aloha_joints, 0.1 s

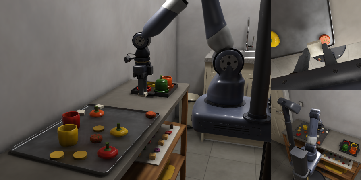R joints -10 25 109 1 45 7, 401 61 135, -1 1 -100, 4 -100 -1, 33. Torso joints 580. Base. Camera -5 1082 461, 38 -88 -28, -92 -39 -3
[-0.167, 0.445, 1.908, 0.019, 0.792, 0.115, 0.30, 0.580, 0.000, 0.000, 0.000]

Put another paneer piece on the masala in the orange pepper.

[-0.013, 0.428, 1.902, 0.008, 0.816, -0.032, 0.28, 0.580, 0.000, 0.000, 0.000]
